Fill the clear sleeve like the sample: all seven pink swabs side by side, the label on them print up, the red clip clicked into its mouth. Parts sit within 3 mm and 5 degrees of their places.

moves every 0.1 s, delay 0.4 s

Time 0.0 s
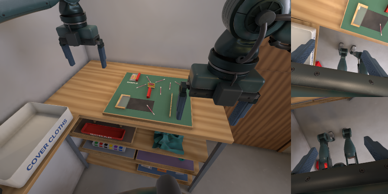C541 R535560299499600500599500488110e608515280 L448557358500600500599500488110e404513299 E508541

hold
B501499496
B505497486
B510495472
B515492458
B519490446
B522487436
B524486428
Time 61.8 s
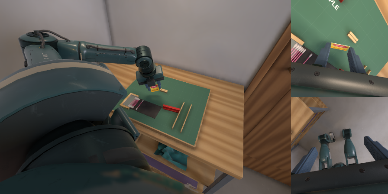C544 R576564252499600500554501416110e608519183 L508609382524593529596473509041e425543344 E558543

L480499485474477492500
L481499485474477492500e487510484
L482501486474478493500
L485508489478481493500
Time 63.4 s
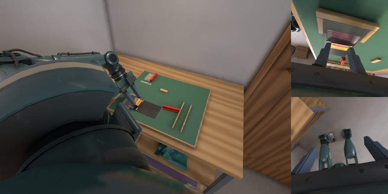C544 R576564252499600500554501416110e608519183 L489616367551582473546501589041e412550330 E558543

hold
hold
L500500500500500500511
hold
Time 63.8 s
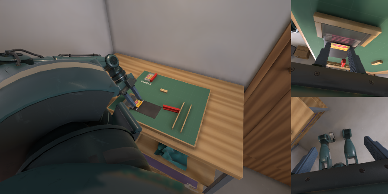C544 R576564252499600500554500416110e608519183 L489619367551581472547500588041e412550330 E558543

hold
hold
hold
L500495500
L501490500
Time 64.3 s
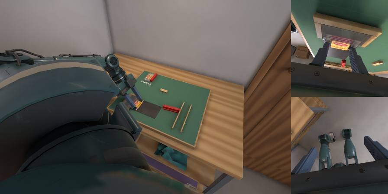C544 R576564252499600500554500416110e608519183 L489619367551581472547500588052e412550330 E558543

L506483499501499503500
L513479497502498506500e502498503
L527485494505498511500
L539494492507497515500
L546499490508496518500
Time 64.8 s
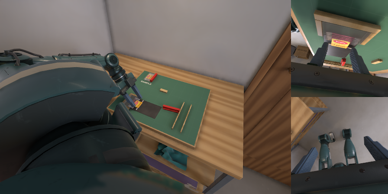C544 R576564252499600500554500416110e608519183 L489616367551581472547500588052e412550330 E558543

L546500490508495519500
L545500490508495519500
L544499491508496518500
L539499492508496516500
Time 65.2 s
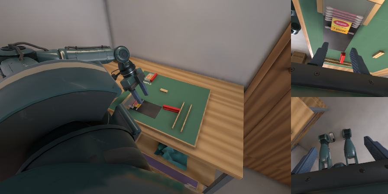C544 R576564252499600500554500416110e608519183 L502611364537591481544501590052e420545340 E558543

L532499493506496513500
L522499495504497509500
L514499497503499505500
L506499498
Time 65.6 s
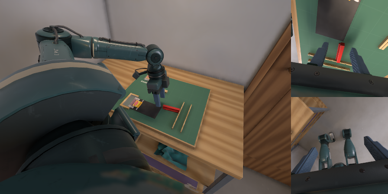C544 R576564252500600500554500416110e608519183 L520611361512599493538502592052e444540354 E558543

hold
L500500500500500500500
hold
L500501500500500500478
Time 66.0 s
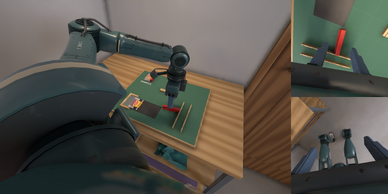C544 R576564252499600500554500416110e608519183 L528611359500600500535500594052e455538358 E558543

L500504500
L499508501
L500515501
L500520501e506500500
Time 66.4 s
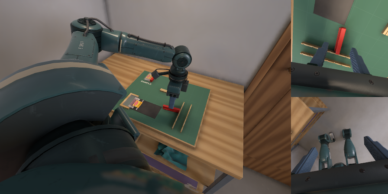C544 R576564252499600500554500416110e608519183 L528611359500600500535500594052e455538358 E558543

L500518500500499500500
L500512500
hold
hold
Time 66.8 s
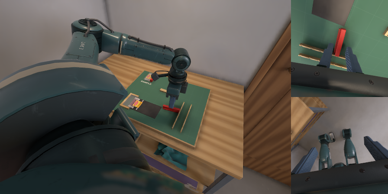C544 R576564252499600500554500416110e608519183 L528615359500600500535500594030e457539358 E558543

hold
L500496500
L500491500
L500484500
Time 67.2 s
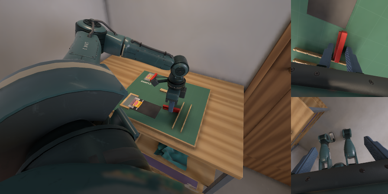C544 R576564252499600500554500416110e608519183 L528619359500600500534500594030e458539359 E558543

L499480500
L499482501
L500488501
L500494500
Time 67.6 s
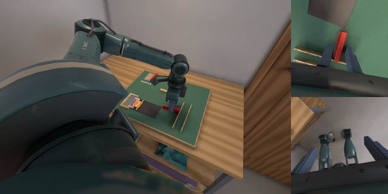C544 R576564252499600500554500416110e608519183 L528618359500600500534500594030e457539358 E558543

hold
L500500500500500501500
hold
hold
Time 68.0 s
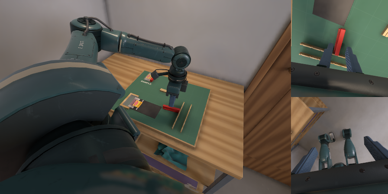C544 R576564252499600500554500416110e608519183 L528611359500600500534500594030e455538358 E558543

L501500500
L501500501
L501500501500501500500
hold
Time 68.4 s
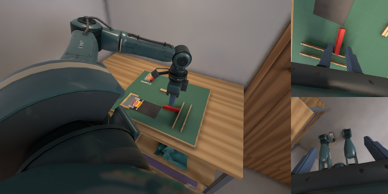C544 R576564252499600500554500416110e608519183 L528610359499600500534500594030e456538358 E558543

hold
hold
hold
hold
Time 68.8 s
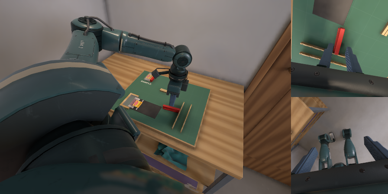C544 R576564252499600500554500416110e608519183 L528610359499600500535500594030e456538358 E558543

L500500500500499499500
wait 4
L500500499
hold
hold
hold
L500504500
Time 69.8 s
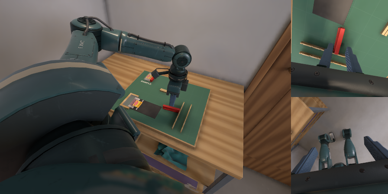C544 R576564252499600500554500416110e608519183 L528610359500600500534500594030e455538358 E558543

L500509500
L499516500499501500500
L500520500
L500518500
L500513500
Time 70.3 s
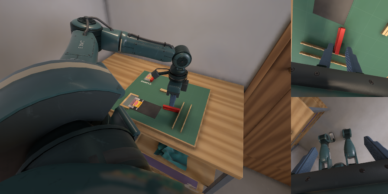C544 R576564252499600500554500416110e608519183 L528611359500600500534500594030e456538358 E558543

hold
L500502500
L500500500
hold
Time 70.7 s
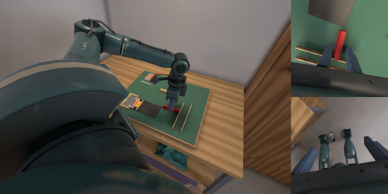C544 R576564252499600500554500416110e608519183 L528618359500600499535501594030e457539358 E558543

L500500500500500500470
hold
hold
hold
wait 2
